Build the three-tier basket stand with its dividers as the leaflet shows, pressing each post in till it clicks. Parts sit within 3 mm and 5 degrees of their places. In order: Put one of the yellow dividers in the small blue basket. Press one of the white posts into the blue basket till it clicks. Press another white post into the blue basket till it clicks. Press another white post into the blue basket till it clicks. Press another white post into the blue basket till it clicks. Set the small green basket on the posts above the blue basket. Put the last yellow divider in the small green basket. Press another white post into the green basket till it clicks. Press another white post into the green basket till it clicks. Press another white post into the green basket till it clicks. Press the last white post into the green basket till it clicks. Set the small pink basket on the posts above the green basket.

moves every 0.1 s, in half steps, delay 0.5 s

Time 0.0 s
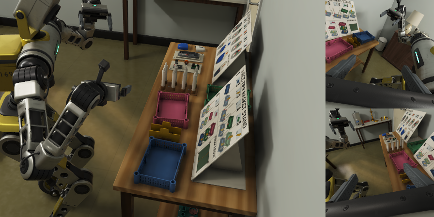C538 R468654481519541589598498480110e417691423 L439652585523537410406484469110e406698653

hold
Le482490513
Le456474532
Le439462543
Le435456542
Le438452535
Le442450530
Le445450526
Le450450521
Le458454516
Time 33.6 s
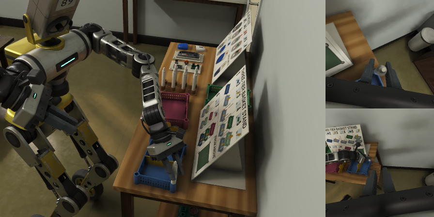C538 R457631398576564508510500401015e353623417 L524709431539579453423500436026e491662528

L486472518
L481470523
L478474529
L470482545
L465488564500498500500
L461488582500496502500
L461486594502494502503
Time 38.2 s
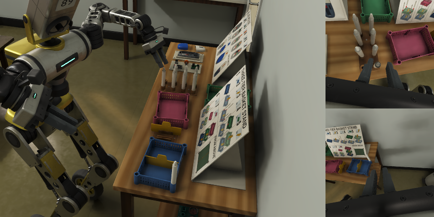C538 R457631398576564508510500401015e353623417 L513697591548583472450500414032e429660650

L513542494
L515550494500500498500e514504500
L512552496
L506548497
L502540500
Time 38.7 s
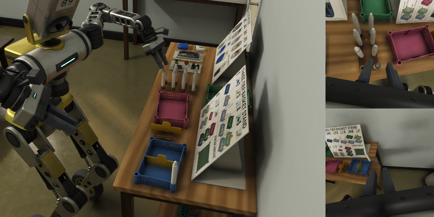C538 R457631398576564508510500401015e353623417 L514699591548583472450500414032e430660650

L502530500
L500518500
hold
hold
L500498500500500500468
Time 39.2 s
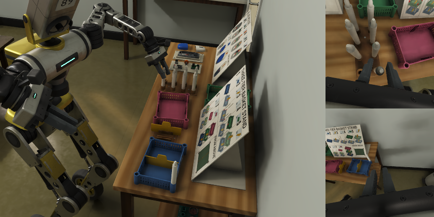C538 R457631398576564508510500401015e353623417 L517711590549582471449500414032e433660650

hold
hold
hold
hold
hold
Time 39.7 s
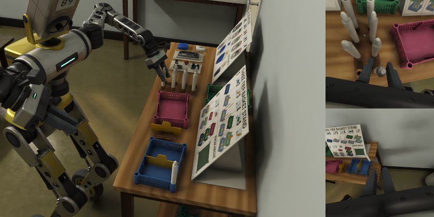C538 R457631398576564508510500401015e353623417 L517714590549582471450500414016e434660650

L500482500
L500464500
L500450498e500506498
L501442492e506508499
L504440471500502500500
L507446449
L511456424500504500500
L515466407
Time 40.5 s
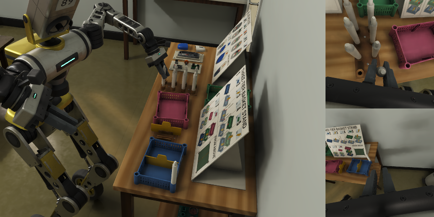C538 R457631398576564508510500401015e353623417 L517709590549582472450500414016e433660650

L516478397500504500500
L515486395500504500500
L513494395500504498500
L513500393500506498500
L515506393500506500500
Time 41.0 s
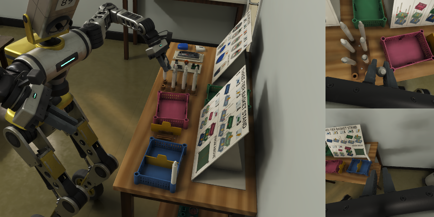C538 R457631398576564508510500401015e353623417 L518695577548582471448500415016e450658648

L517508395500506500500
L518510396e585488413
L518510396498504500500e574488407
L521508394498506498500e563490406
L524510396500506498500
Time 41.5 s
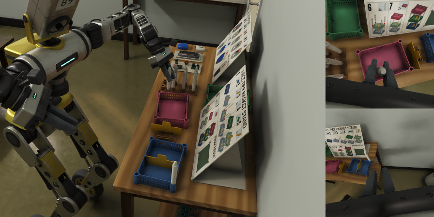C538 R457631398576564508510500401015e353623417 L522693548547582469444501417016e482654633

L522508396500506500500
L522508396500506500500
L524506396
L524506398498504498500
L522506402
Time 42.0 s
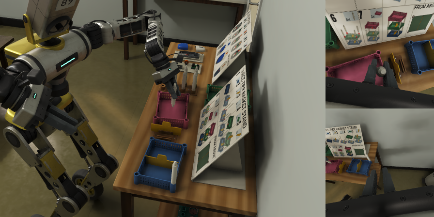C538 R457631398576564508510500401015e353623417 L527696520546582467441500419016e501652608

L521508408500502500500e506500412
L518508427500502500500e501500425
L513510448e499504448
L507518475e498508474
L503526493
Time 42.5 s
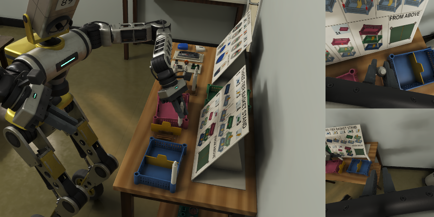C538 R457631398576564508510500401015e353623417 L533698492544582465438500422016e508653581

L502518502
hold
hold
hold
hold
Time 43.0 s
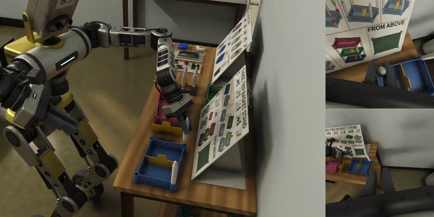C538 R457631398576564508510500401015e353623417 L536702478544583465437500422016e508655569

L502504500
L502508500
L500510500
L500512500
L500512500
L500512500
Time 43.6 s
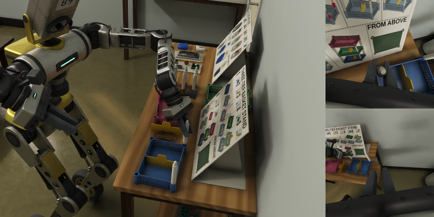C538 R457631398576564508510500401015e353623417 L537703478544582465437500422016e508655569

L500510500
L500512500
L500512500
L500512500
L500512500
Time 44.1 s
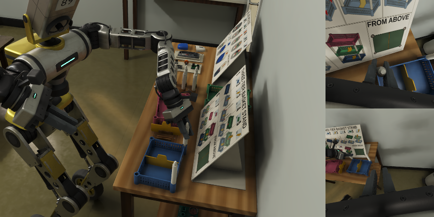C538 R457631398576564508510500401015e353623417 L537707478544582465437500422016e508657569

L500518500
L500522500
L500528500
L500532500
L502502500500500500500
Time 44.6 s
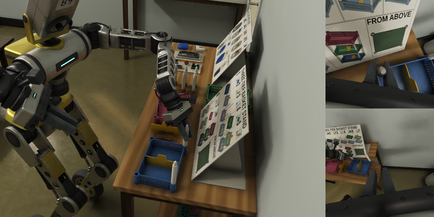C538 R457631398576564508510500401015e353623417 L537708478545582464437501422016e508658569

L502502500500500502500
hold
L498502500
hold
hold
